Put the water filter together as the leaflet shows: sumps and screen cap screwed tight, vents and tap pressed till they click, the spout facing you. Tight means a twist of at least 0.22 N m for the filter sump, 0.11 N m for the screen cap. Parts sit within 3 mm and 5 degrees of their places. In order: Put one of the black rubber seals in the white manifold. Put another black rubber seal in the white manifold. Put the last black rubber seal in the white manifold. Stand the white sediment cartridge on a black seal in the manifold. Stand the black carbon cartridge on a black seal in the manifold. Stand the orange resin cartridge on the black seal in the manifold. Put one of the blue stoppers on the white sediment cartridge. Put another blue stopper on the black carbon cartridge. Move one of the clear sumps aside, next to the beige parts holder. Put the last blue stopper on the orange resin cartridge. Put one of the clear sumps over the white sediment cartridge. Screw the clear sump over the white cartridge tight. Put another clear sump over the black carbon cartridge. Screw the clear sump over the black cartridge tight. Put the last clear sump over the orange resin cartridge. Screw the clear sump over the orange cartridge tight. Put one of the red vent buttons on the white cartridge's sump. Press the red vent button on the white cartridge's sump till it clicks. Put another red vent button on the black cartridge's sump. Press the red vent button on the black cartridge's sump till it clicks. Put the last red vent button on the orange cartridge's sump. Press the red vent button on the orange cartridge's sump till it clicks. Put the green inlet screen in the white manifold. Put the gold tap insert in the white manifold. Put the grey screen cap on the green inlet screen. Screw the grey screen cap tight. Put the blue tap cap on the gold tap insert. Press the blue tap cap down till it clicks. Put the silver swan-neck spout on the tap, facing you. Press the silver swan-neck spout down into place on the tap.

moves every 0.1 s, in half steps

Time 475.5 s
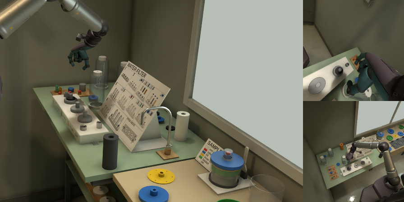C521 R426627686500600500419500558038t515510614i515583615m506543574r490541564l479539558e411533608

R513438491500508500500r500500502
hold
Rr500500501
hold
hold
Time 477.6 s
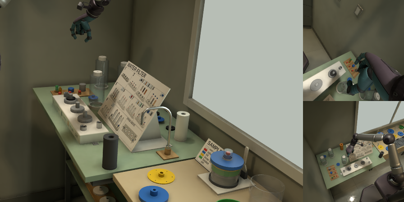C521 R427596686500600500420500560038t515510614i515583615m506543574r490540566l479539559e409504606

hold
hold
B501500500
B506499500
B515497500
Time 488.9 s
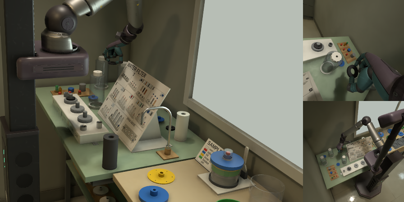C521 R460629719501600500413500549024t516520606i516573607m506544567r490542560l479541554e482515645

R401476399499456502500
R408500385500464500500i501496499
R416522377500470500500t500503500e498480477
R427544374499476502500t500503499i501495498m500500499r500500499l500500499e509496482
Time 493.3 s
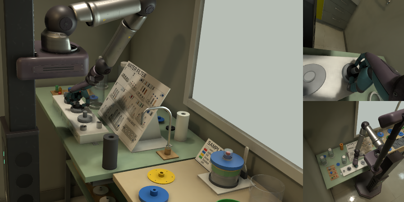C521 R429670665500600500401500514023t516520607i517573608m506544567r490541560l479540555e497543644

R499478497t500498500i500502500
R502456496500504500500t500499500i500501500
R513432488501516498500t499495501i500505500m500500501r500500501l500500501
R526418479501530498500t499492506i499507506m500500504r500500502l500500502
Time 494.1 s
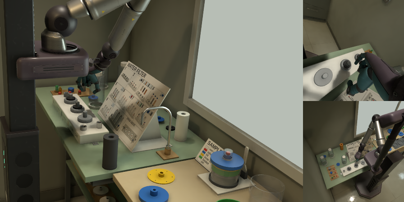C521 R444646657505600499417505555038t515510613i515583615m506543573r490541564l479539558e499521616

R614412438496582496500
R616414438495582497500r500499501e419394341
R617414436493582496500r500499501e394392373
R619414437492582498500e376394409
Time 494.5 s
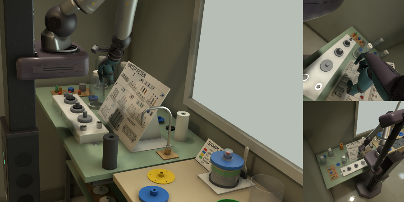C521 R464631645504600493453509588038t515510614i515583615m506543574r490540566l478539559e487502587

R619416437489580499500e368400447
R621418438487580498500
R624420437487582498500
R624422435486584497500
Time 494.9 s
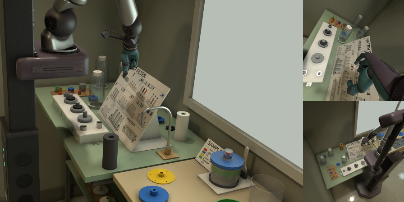C521 R485617634499599484500516599038t515510614i515583615m506543574r490540566l478539559e464486581

R625428433486584497500
R626434431486582497500
R624442432487578496500
R615450435487572494500
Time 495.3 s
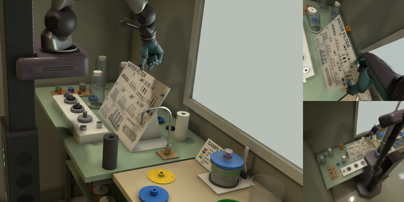C521 R506606622491597479547523585038t515510614i515583615m506543574r490540566l478539559e452479590

R594462446490560493500
R569474461492546494500
R538486477496526496500
R517494488496512498500
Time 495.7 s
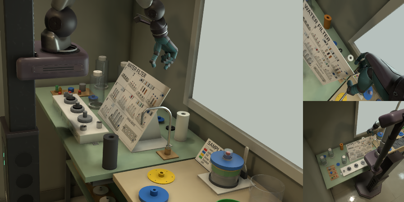C521 R518601616488597477568524570038t515510614i515583615m506543574r490540566l478539559e451478595

hold
hold
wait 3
R496500498
R496502500
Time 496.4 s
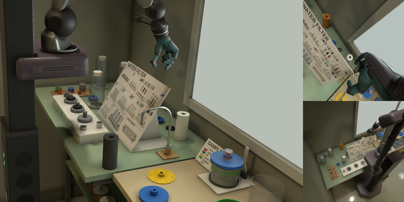C521 R518601616488597477568525569038t515510614i515583615m506543574r490540566l478539559e451478595

hold
hold
hold
hold
B502506500
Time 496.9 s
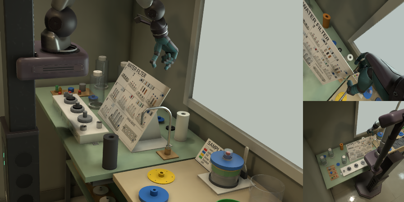C521 R518602616488597477568525569038t515510614i515583615m506543574r490540566l478539559e451478595

B504517500
B507529500
B510540500
B513549500
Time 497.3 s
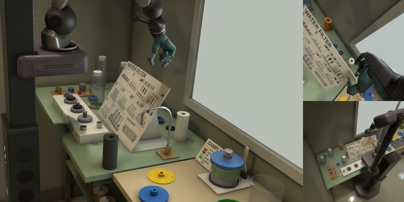C521 R515602626488597477568525569038t515510614i515583615m506543574r490540566l478539559e448478606

B515556500
B516560500
B517563500
B517563500
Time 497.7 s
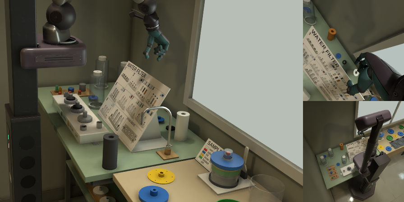C521 R510602652488597477568525569038t515510614i515583615m506543574r490540566l478539559e443478632

B516561500
B514556500
B512549500
B510540500
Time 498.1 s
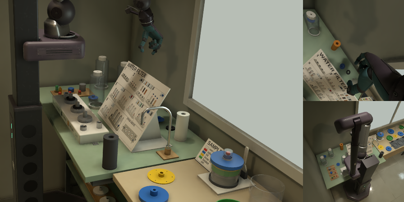C521 R504602678488597476568525569038t515510614i515583615m506543574r490540566l478539559e437478657

B508530499
B505519499
hold
hold
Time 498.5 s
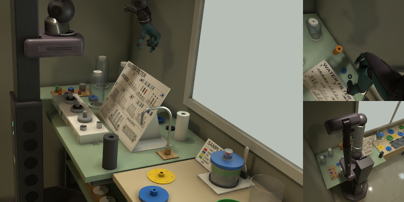C521 R502602687488597476568525569038t515510614i515583615m506543574r490540566l478539559e435478666

hold
hold
hold
hold
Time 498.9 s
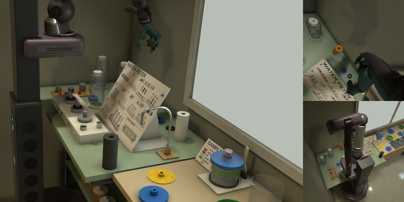C521 R503602686488597477568525569038t515510614i515583615m506543574r490540566l478539559e435478665

hold
hold
R519508480496514504500
R540518464490530511500
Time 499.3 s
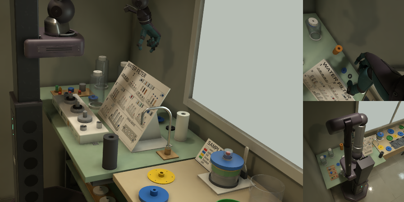C521 R503602685487596476569526567038t515510614i515583615m506543574r490540566l478539559e436478666

R565542445483550516500
R580562437479564516500
R583586436474572512500
R579602441471572504500
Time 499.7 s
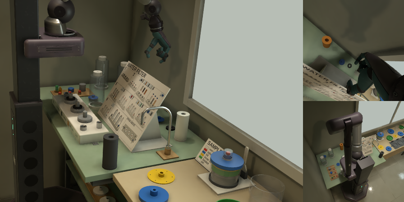C521 R515611675469592474584539537038t515510614i515583615m506543574r490540566l478539559e452486676

R566612448472568497500
R556618454473564491500
R546622458475560487500
R538628459477554484500
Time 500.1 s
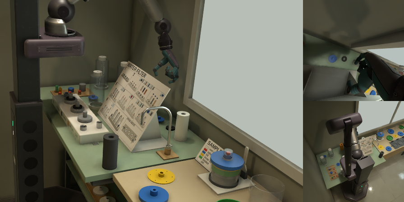C521 R526632667460588474592540495038t515510614i515583615m506543574r490540566l478539559e470504695

R535630462479548479500
R531630464482542473500
R531624469485534468500
R530612477487526467500
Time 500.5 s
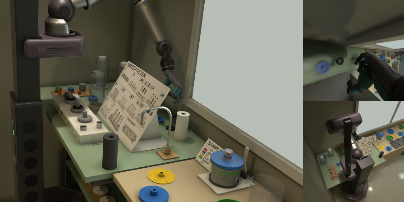C521 R532654661465590474591525466038t515510614i515583615m506543574r490540566l478539559e479530711

R521576486493516474500
R510540494
hold
hold
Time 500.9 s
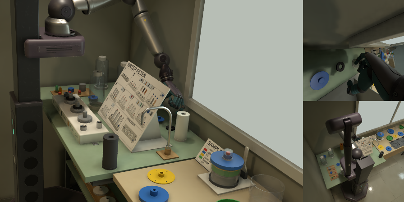C521 R536664659474593473590514459038t515510614i515583615m506543574r490540566l478539559e479543717

hold
hold
R508536497496504489500
R516570495492506480500
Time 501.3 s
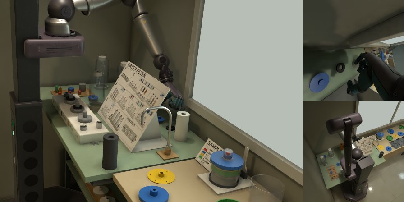C521 R537667659476593473590511458038t515510614i515583615m506543574r490540566l478539559e479545718

R516590495491506478500
R513580497493504483500
R504552497496502489500
R501526498
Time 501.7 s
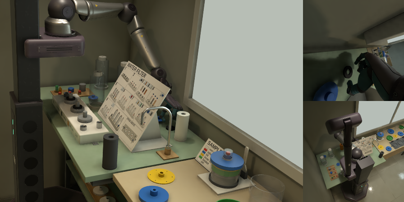C521 R539679659484594470590501456038t515510614i515583615m506543574r490540566l478539559e476565724

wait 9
R499498497
hold
hold
R501500498
R501506498
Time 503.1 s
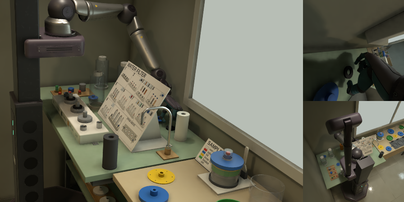C521 R539680658485594469590500456038t515510614i515583615m506543574r490540566l478539559e476567725

R499510497
R499514497
R499514497
R499514497
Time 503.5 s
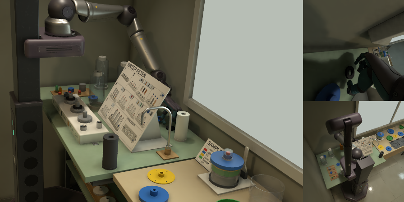C521 R539682658485594469590500456038t515510614i515583615m506543574r490540566l478539559e476569724

R498512499
R498512499
R498514499
R498514499
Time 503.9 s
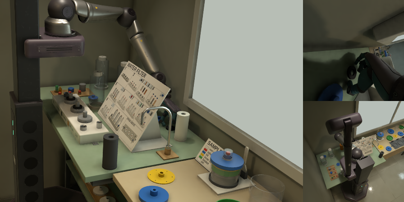C521 R539685658485594469590500456038t515510614i515583615m506543574r490540566l478539559e475572724

R498498499
Ri500501500
Rt500500501
hold
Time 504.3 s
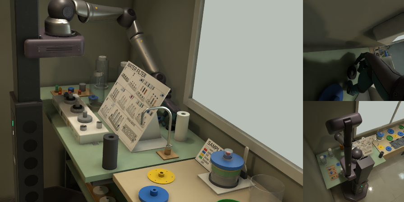C521 R539685658485594469590500456038t515510614i515583615m506543574r490540566l478539559e475571724

hold
hold
R499504497t500502498i500497496
R499508497500498500500t502512492i502488493
Ri502488494
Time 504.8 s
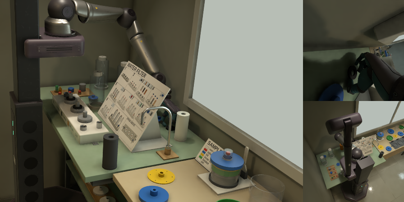C521 R539685658485594469590500456032t515514612i515578611m506543574r490540566l478539559e476572724

R498504499500500500500t502509495
Rt500498499i500501499
Rt499500499i500499498m500500498r500500498l501500498
Ri500498498m500500497r500500497
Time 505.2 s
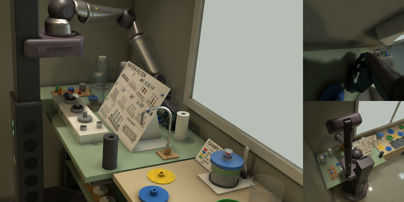C521 R539686658485594469590500456025t516519607i516574607m506543573r490540565l479539558e475572724

Rt500504499i501495499m500500497l501500497
Rt501504499m500500497r500500497
R499494497m500500497r500500497l500500498
R499478497t501504499m500500497r500500497l500500498
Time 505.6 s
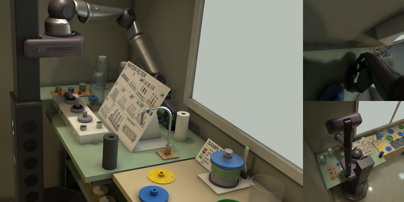C521 R539685658485594469590500456024t516520607i517573607m506543569r490540561l479539556e475572724

R499454497m500500497r500500497l500501498
R497422496502500501500t500505499i500495499m500500497l500501498
R497396496504502502500m500500497r500501498l500501498
R496376496505504503500
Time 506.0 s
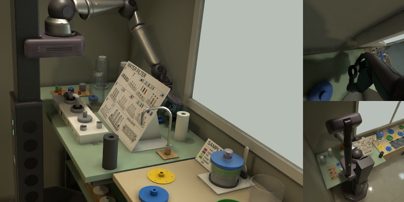C521 R539672658484594470590501455023t516520607i516573608m506544565r490541558l479540553e477560724

R493364492507504504500m500501498l500501498
R488358492507506504500r499501499
R485354490507508504500
R477352488507512504500
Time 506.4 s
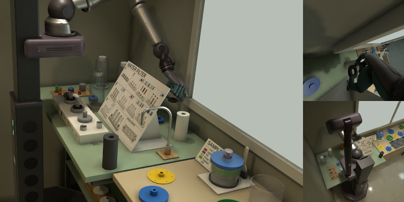C521 R537647657482595475588504452024t516520607i516573608m506545564r490541557l478541551e475535720

R467350486507516504500r500501499
R451354482503522504500
R436360479501526503500
R417376474499534502500
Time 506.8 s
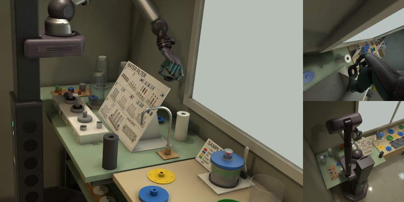C521 R529622654478595480581506441024t516520607i516573608m506545564r490542557l478541551e464515719

R399394470497540501500
R381428465497546501500
R369464462500550500500
R366508460502554501500
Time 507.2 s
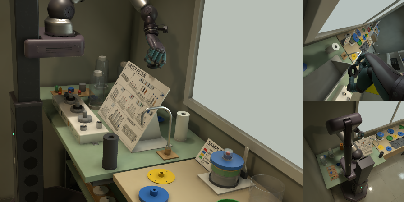C521 R508610649474596487562506422024t516520607i516573608m506545564r490542557l478541551e451507723

R367542458503556499500
R372570461503554499500
R375586464503554499500
R377596468503554499500
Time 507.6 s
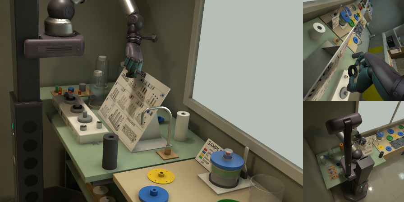C521 R486623643472596498533507406024t516520607i516573608m506545564r490542557l478541551e453511726

R380600471502556501500
R385602476499558502500
R387602479498560504500
R387602484495564506500
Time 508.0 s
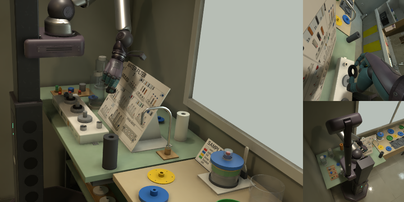C521 R466641640472596507498507400024t516520607i516573608m506545564r490542557l478541551e465523724

R386598486493564510500
R395588490495560511500
R407576494495554511500
R424560496496544507500
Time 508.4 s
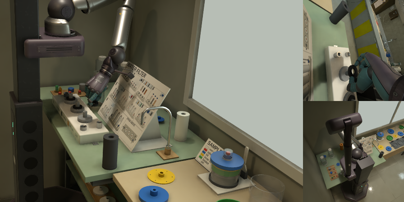C521 R448656638470594514463502407024t516520607i516573608m506545564r490542557l478541551e477540719

R436546497496532504500
R461528498496520503500
R480512499
hold
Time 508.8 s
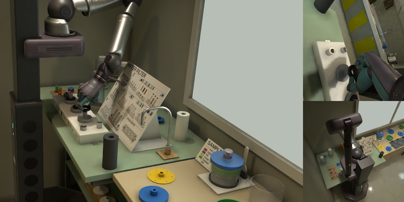C521 R441661638470594516452499412024t516520607i516573608m506545564r490542557l478541551e481548715

hold
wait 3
Ri501494497
hold
hold
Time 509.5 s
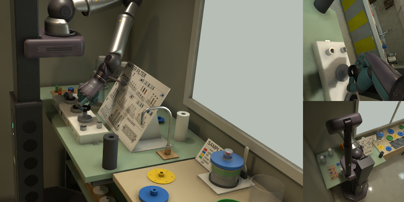C521 R441661638470594516452499412024t516520607i517573607m506545564r490542557l478541551e481548716

R498504499
R497510501
R497512501
R498512499
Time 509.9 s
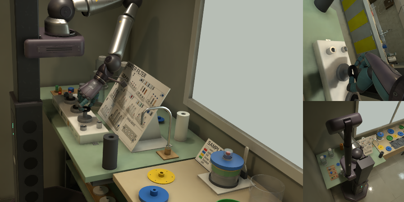C521 R441662639470594516452499412024t516520607i517573607m506545564r490542557l478541551e481549715

R499512497
R499516497
R500518500
R500520500
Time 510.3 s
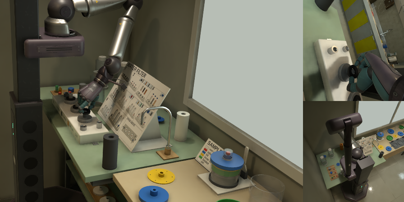C521 R441665639470594516452499412024t516520607i517573607m506545564r490542557l478541551e482551715

R497522501
R497524501
R499526502
R500524500
